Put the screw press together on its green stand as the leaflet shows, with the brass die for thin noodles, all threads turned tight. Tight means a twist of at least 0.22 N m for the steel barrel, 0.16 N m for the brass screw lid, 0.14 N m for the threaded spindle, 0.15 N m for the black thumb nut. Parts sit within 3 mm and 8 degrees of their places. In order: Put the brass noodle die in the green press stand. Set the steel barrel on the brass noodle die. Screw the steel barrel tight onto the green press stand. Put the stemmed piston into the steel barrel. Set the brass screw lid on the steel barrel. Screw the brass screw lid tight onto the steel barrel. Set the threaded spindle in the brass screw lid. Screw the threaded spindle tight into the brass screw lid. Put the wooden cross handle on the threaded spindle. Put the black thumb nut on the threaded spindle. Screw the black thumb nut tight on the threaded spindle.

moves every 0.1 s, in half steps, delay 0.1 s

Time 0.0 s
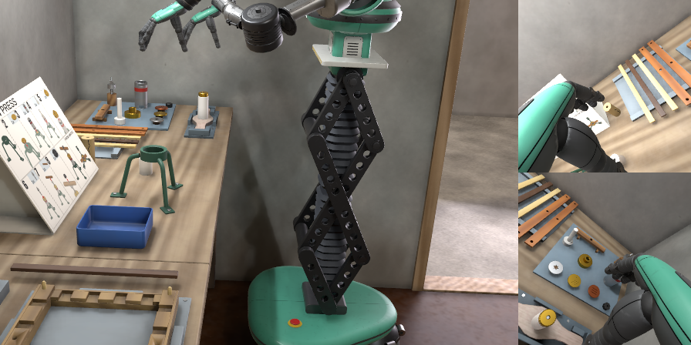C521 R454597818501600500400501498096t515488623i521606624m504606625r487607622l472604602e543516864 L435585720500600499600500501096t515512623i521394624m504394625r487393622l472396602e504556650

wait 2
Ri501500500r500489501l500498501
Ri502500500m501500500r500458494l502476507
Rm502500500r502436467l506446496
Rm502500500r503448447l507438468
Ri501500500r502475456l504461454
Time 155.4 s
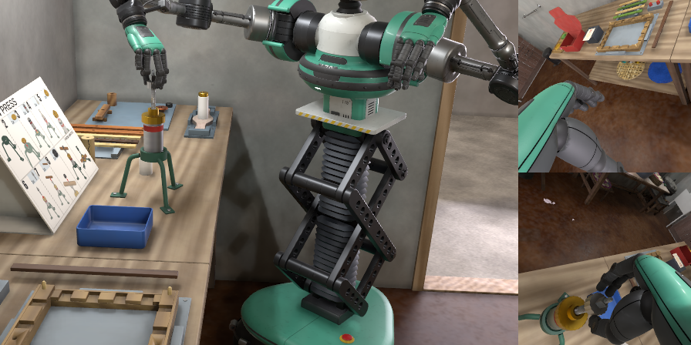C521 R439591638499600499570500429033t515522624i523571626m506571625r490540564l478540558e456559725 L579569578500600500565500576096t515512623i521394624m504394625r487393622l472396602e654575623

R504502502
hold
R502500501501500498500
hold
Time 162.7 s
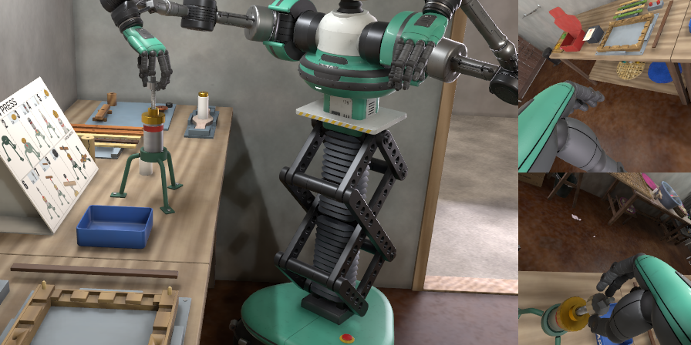C521 R439592638500600500582500443033t515522625i524570625m506571625r490540563l478540557e459559718 L579569578500600500565500576096t515512623i521394624m504394625r487393622l472396602e654575623

Rt500503500m500499500r500500503l501499503
Rt500506500i500497501m500495500
Rt500501500r500500502
Ri500496500m500495500
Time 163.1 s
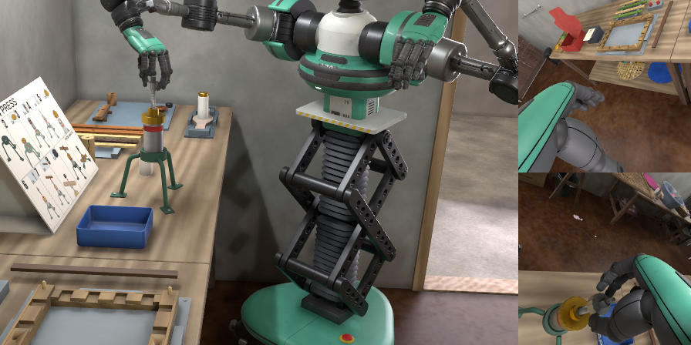C521 R439592638500600500582500443031t515524625i524570625m506569625r490540566l479539559e460558718 L579569579500600500565500576096t515512623i521394624m504394625r487393622l472396602e654575623

Ri500493500m500495500
Rm500495500
Ri500494500m500495500
Ri500499500m500494500
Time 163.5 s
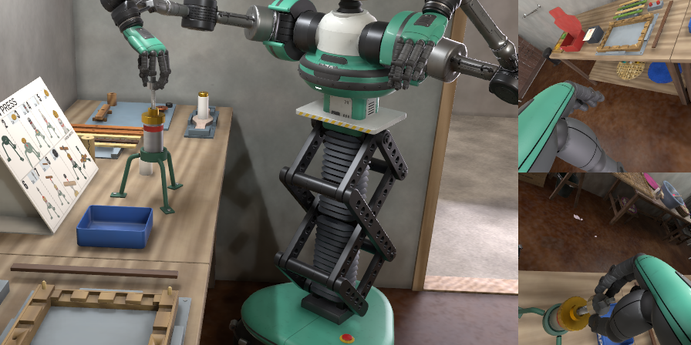C521 R439592638500600500582500443026t515523625i524564626m506563626r490540566l479539560e460558718 L579569579500600500565500576096t515512623i521394624m504394625r487393622l472396602e654575623

Rt500507499i499497499m500499499l500501499
Rt501512497i499495498m500498498r500500498l500501498
Rt501514497i499493498m500497497r500500497l501500497
R500500500500510500500t501512497i499494498r500500497l501500497
R500498500500526500500i499493498m500495498r500500497
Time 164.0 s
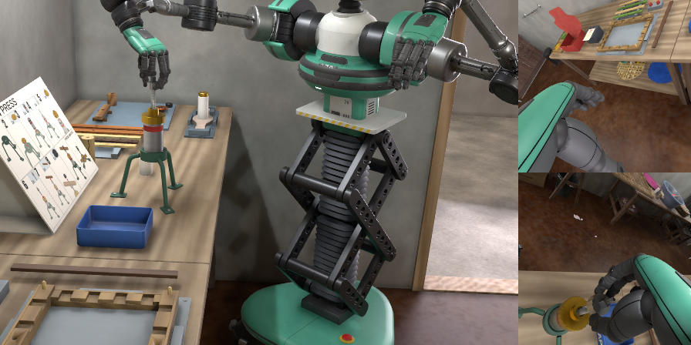C521 R439592638500600500582500443023t515524624i524563626m506562625r490540565l479539558e460558718 L579569579500600500565500576096t515512623i521394624m504394625r487393622l472396602e654575623

R498498499500556500500r500500497l500500497e469498576
R497498501500584500500r500500497
R499498502498600499500t501512498r500500497l500500498
R499498502497604501500t502513497r500500497l500501498e487470584
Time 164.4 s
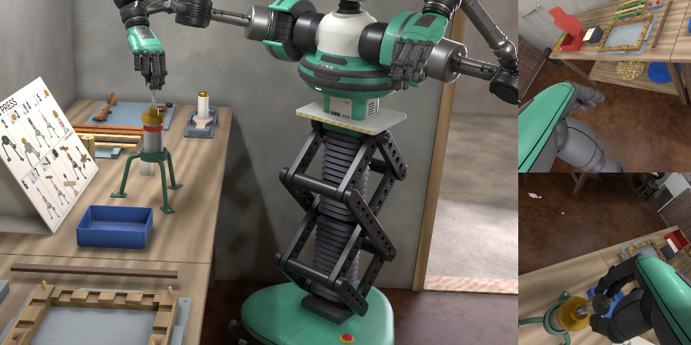C521 R439592638500600501554501416023t514524624i524563626m506561625r490540561l479539555e454558732 L579569578500600500565500576096t515512623i521394624m504394625r487393622l472396602e654575623

R502498501497602501500t503515497i499492498m500494498l500501498
R502498501498602499500r500501498
R503498499498602499500l500501498
R504498500500602500500r500501499
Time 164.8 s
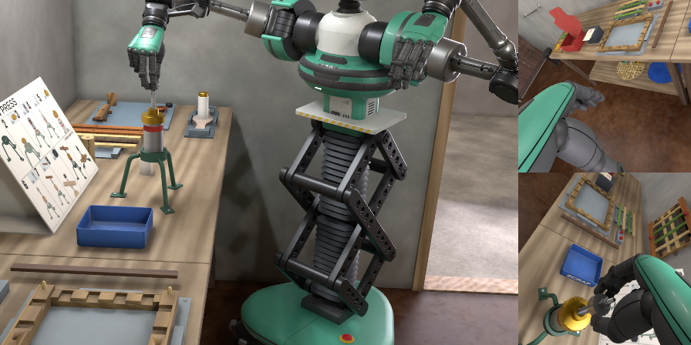C521 R439592638500600500481501402023t513525624i525562626m506562625r490540558l479540552e453551745 L579569579500600500565500576096t515512623i521394624m504394625r487393622l472396602e654575623

R504498500500604500500e519456460
R505498498502608501500t506514497i498492497r499501499l500501499
R505498498502610501500e534460423
R506498496502610501500
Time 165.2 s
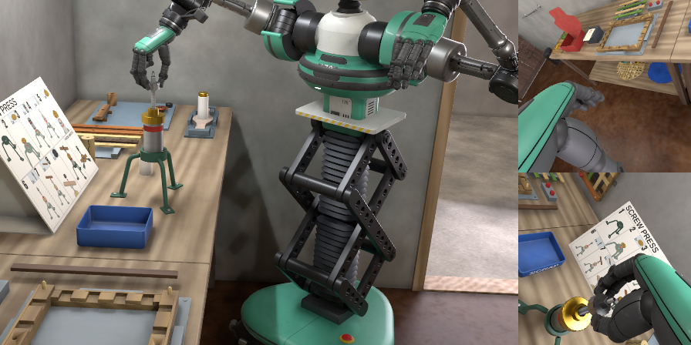C521 R438592639501600500412501452022t513525624i524563626m506562625r490541557l478541551e456543739 L579569579500600500565500576096t515512623i521394624m504394625r487393622l472396602e654575623

R506498496502610501500t506514497r500502499
R506498496502610501500e551498393
R506500496503610499500
R505498493503608499500
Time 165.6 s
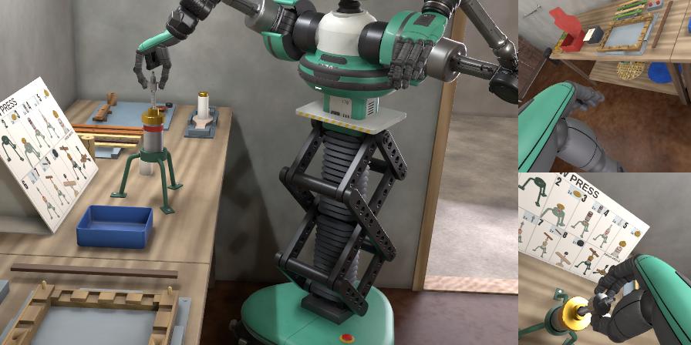C521 R438592639500600499405500532023t513525624i524563626m506562625r490543556l478542550e465540720 L579569579500600500565500576096t515512623i521394624m504394625r487393622l472396602e654575623

R505500493500596500500
R507500494500558500500
Rt507513497i498490497m500491496
hold
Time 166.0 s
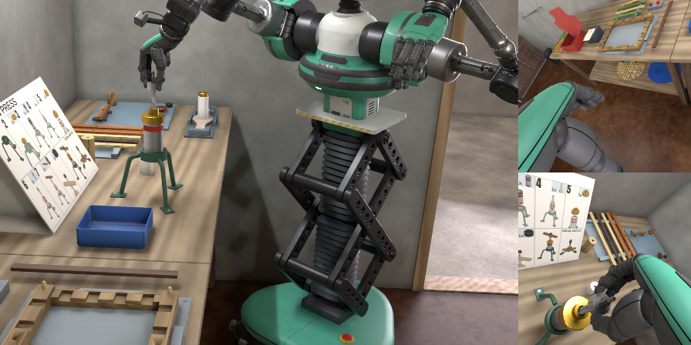C521 R439592639500600499435500576023t514526624i524564626m506563626r490543556l478542550e474546703 L579569579500600500565500576096t515512623i521394624m504394625r487393622l472396602e654575623

hold
R503498493500494500500t503509498i499492498m499494498
R501498492500486500500t500503500i500498500m500498500
R501498492501470498500t499499500i500501500m500501500e489482519
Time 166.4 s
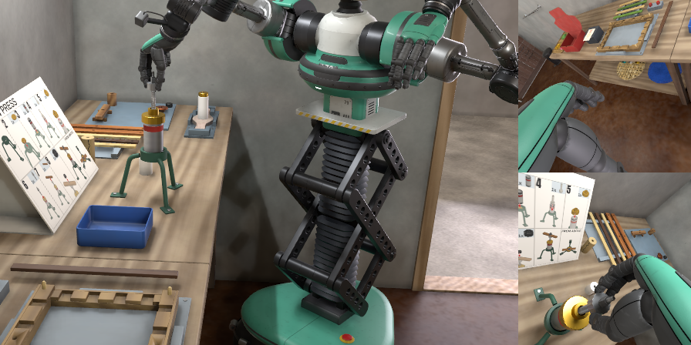C521 R439592639499600500435500576023t516526624i524564626m506563625r490543556l478542550e474546703 L579569579500600500565500576096t515512623i521394624m504394625r487393622l472396602e654575623

R501498494501452498500t499498500m501501500e480472537
R500500496500426500500i500501499m500501499
R500500496500404500500t500497500i500502500m500501500
R501498498500394500500t500496500i500506500m500505499r500499502l500499501e452482595
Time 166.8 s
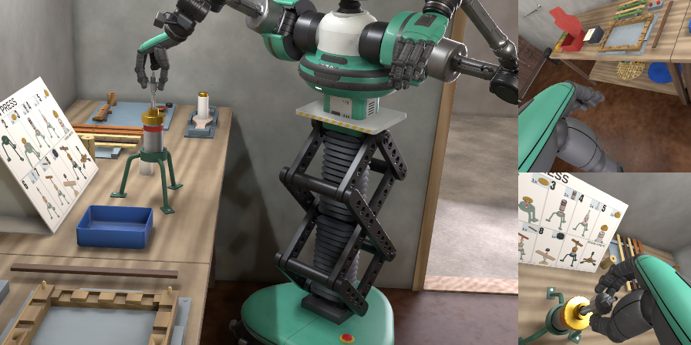C521 R439592639500600500408500540028t515524625i524566626m506567626r490543556l478542550e469541712 L579569578500600500565500576096t515512623i521394624m504394625r487393622l472396602e654575623

R503496499500394500500t500498500i499505500m500505499r500498504l500499503
R502498501500394500500r500497505l501498506
R502498501500394500500t500501500m500501500r500499506l500499504e464518587
R500498500500394500500
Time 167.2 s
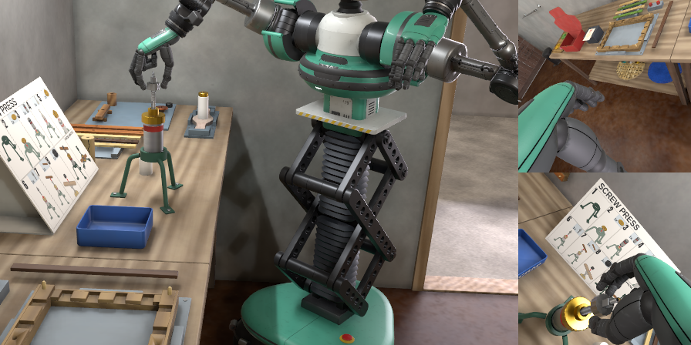C521 R439592638500600500407500463035t514522624i524571626m506572625r490540560l478540555e459541731 L580569578500600500565500576096t515512623i521394624m504394625r487393622l472396602e654575623

R500498500500396500500i500499500r500501503l500500502
R497500501500398500500r500500502
R497500501498402499500r500500502e484540526
R496500498498404499500l501500502
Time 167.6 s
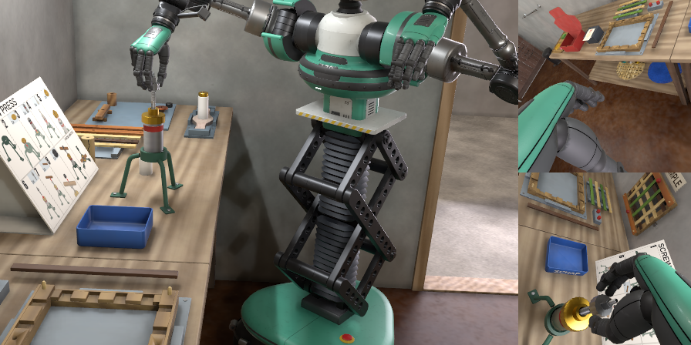C521 R439592638500600501460501408034t515522625i524571626m506571625r490541564l478540557e454548745 L579569579500600500565500576096t515512623i521394624m504394625r487393622l472396602e654575623

R498500499500404500500r500499501
R501502498501402498500r500499501
R499502497501398498500l500500501
R501502498500398500500l500499501
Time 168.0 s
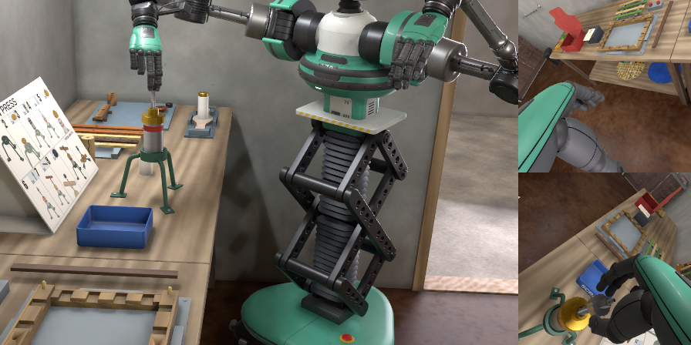C521 R439592638500600501531501405034t515522625i524571626m506571625r490540566l479540559e452556741 L579569579500600500565500576096t515512623i521394624m504394625r487393622l472396602e654575623

R503502499500404500500
R502502501500420500500
R504500502502454501500
hold
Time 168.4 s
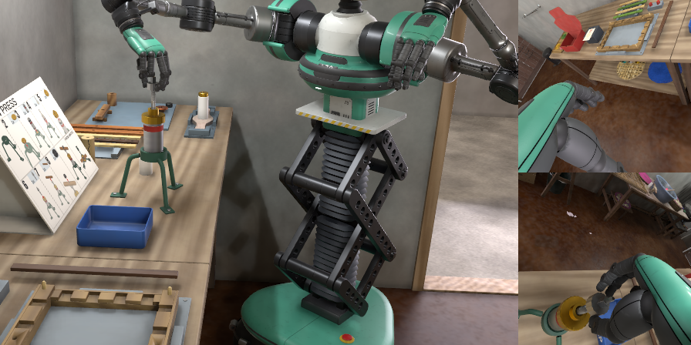C521 R439592638500600499581499442034t515522625i524571626m506571625r490540566l479539560e458559720 L579569578500600500565500576096t515512623i521394624m504394625r487393622l472396602e654575623

R499498502502498501500
R499500502t501501500
hold
Rt500505500i500495500m500496500
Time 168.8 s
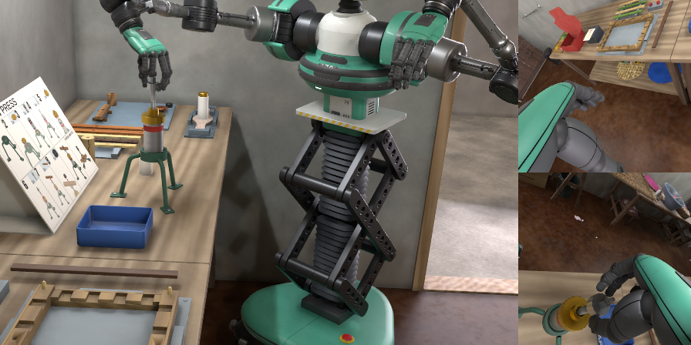C521 R439592638500600500583500444034t515522625i524571626m506571625r490540566l479539560e460559717 L579569579500600500565500576096t515512623i521394624m504394625r487393622l472396602e654575623

Rt500506500i500494500m500495500
Rt500501500i500494500m500495500
Ri500494500m500495500
Ri500498500m500495500
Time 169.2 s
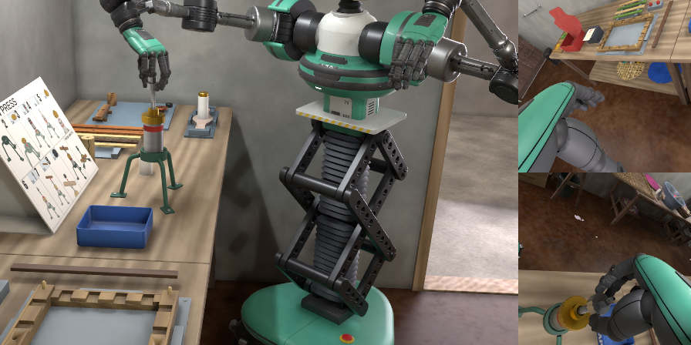C521 R439592638500600500583500444027t515524625i524565626m506566625r490540566l479539560e460559717 L579569579500600500565500576096t515512623i521394624m504394625r487393622l472396602e654575623

Rm500495500
Ri500500499m500495500
Rm500495500
Rt500506499i500496499m500499499
Rt501511498i499493499m500497498r500501498l500501498
Rt501512498m500496498r500500497l501500497
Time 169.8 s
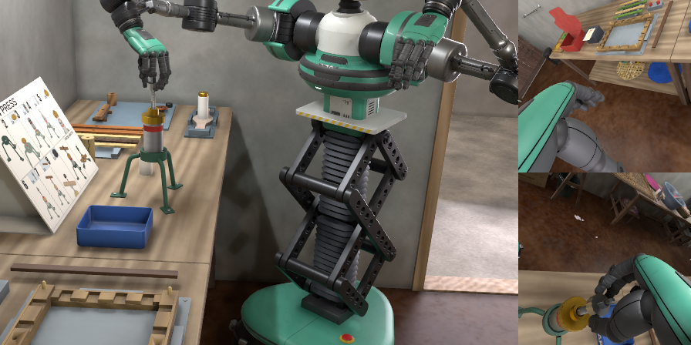C521 R439592638500600500583500444025t515523625i524564625m506561626r490540566l479539560e460559717 L579569578500600500565500576096t515512623i521394624m504394625r487393622l472396602e654575623

Rm500495498l501501497
R500498500500504500500i499494498r500500497l501501497
R500498500500518500500r500500497
R499500502500540500500r500500497l500500498
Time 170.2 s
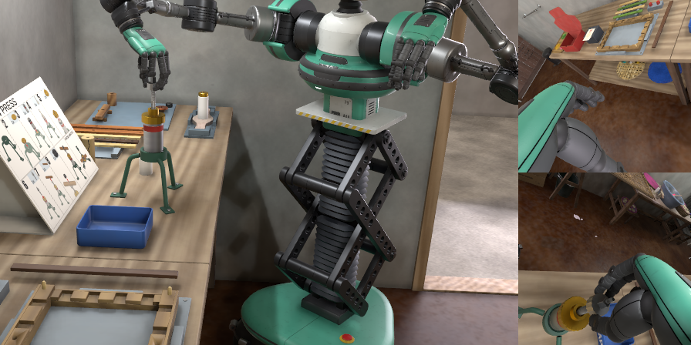C521 R439592638500600501581500442023t515524625i524563626m506561625r490540562l479540556e460559717 L579569578500600500565500576096t515512623i521394624m504394625r487393622l472396602e654575623

R499498502500570500500t501512497r500500497l500500498e463496589
R499498502498590499500i499494498l500500498
R499498502497600501500t502514497i499493498m499494497r500501497l500501498
R501498503498602499500t503515497i499492498l500501498e488476573
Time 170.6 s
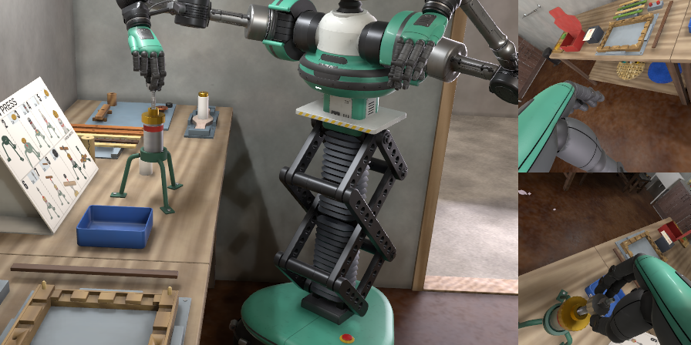C521 R439593638500600501539501408023t514524624i524563625m506561625r490540559l479540553e453559734 L579569579500600500565500576096t515512623i521394624m504394625r487393622l472396602e654575623

R502498501498600499500m500493497
R503498499498598499500r499501499l500501499e506460527
R504498500500600500500t504514497l500501499
R504498500500602500500
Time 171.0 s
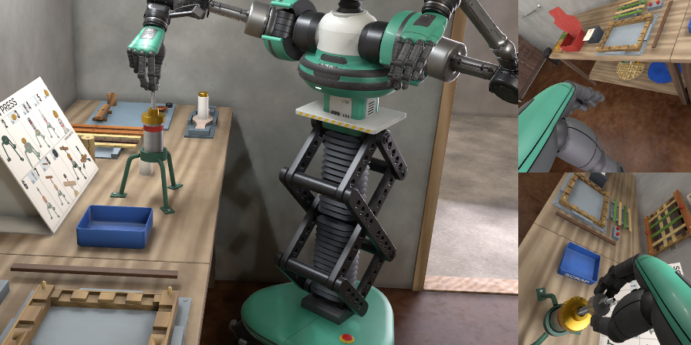C521 R438593638501600500466501406023t513525625i525562626m507562625r490541557l478542552e452553746 L579569579501600500565500576096t515512623i521394624m504394625r487393622l472396602e654575623

R505498498500606500500t505514497r500501499
R507498499502610501500e527458433
R505498498502612501500
R506498496502612501500
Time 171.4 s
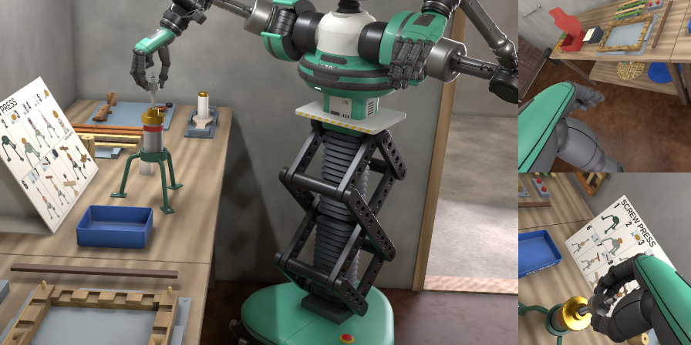C521 R438593639501600500409501458023t513525625i525563626m507562625r490542556l478542551e456545738 L579569579501600500565500576096t515512623i521394624m504394625r487393622l472396602e654575623

R506498496502612501500t506514497m499492497r500501499e547488398
R507500494502612501500
R507498494502610501500
R507500494502602501500
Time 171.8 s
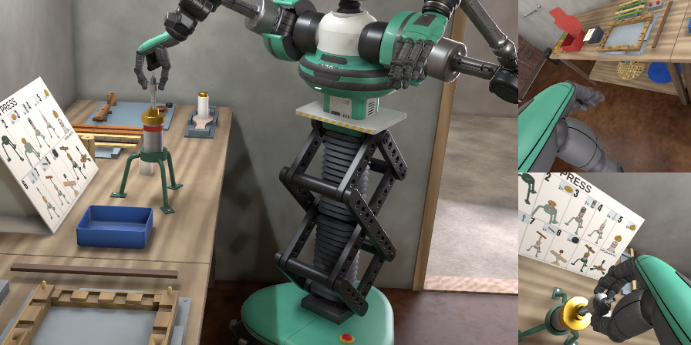C521 R438593639500600499408501539023t513525625i525563626m506562625r490543556l478542551e465542718 L579569579500600500565500576096t515512623i521394624m504394625r487393622l472396602e654575623

R505500493503590499500e567528411
R505500493501556498500t507514497i498491497e550516441
Re524502475
R502500495500502500500
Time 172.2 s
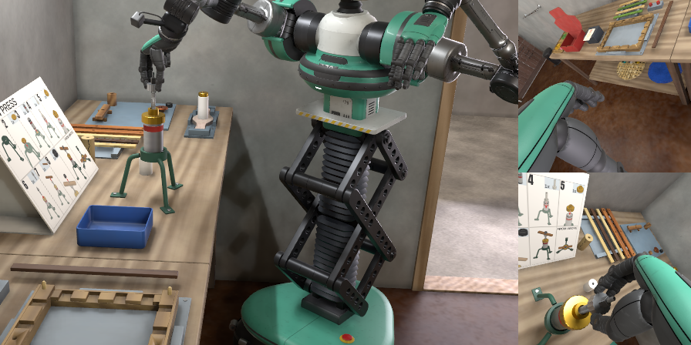C521 R439593639500600500441500580022t515526625i525564626m506563626r490543556l478542551e475547701 L579569579500600500565500576096t515512623i521394624m504394625r487393622l472396602e654575623

hold
Rt503509498i498491498m500493498
R501498494500494500500t501503499i499497499m500498499
R501498494500486500500t500499500i500501500m500501500
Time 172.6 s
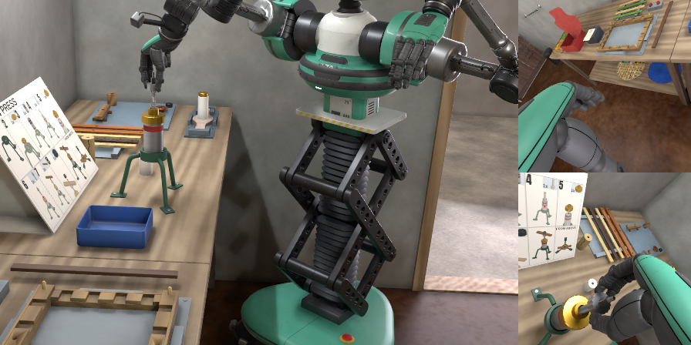C521 R439593639500600500440500580023t515526625i524565626m506563626r490543556l478542551e476547701 L579569579500600500565500576096t515512623i521394624m504394625r487393622l472396602e654575623

R501500494500470500500t500499500i500501500m500501500
R501500494500452500500t500498500i500501500m500502500
R500498496500426500500t500497500i500502500m500501500
R501498498500402500500t500494500i500506499m500506499r500499501l500499501
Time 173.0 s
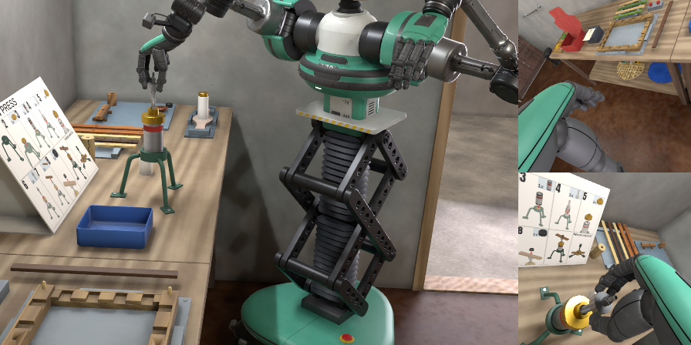C521 R439593639499600500421500561028t515525625i524567626m505567627r490543556l478542551e472544706 L579569579500600500565500576096t515512623i521394624m504394625r487393622l472396602e654575623

R503498499500392500500t500498500i500505499m501505498r500499502l500500503e449478596
R502498501500392500500i500503499r500498506l500499503
R500498500500394500500m501501500r500499504l501498506
R500498500500394500500t500501500i500499500m500499500r500497505l501498504e463516589
